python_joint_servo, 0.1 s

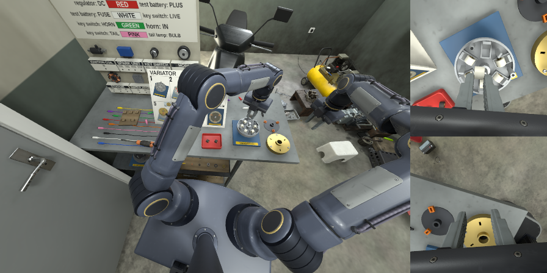R joints 24 40 24 66 -36 76 58, 567 -359 142, 0 1 -100, -82 -58 0, 34. L joints -37 57 -9 61 -10 74 17, 531 -72 145, 0 1 -100, -32 -95 0, 13. Torso joints 527. Base. Head 17 59. Camera 39 18 676, 50 15 -85, 29 -96 0
right.servo_j([0.422, 0.705, 0.415, 1.154, -0.628, 1.333, 1.005])
right.gripper.move(0.034)
left.servo_j([-0.651, 0.999, -0.151, 1.060, -0.179, 1.285, 0.298])
left.gripper.move(0.013)
torso.move(0.527)
base.move(0.000, 0.000, 0.000)
head.move(0.293, 1.022)

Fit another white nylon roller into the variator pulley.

left.servo_j([-0.650, 1.054, -0.150, 0.996, -0.170, 1.285, 0.321])
left.gripper.move(0.011)
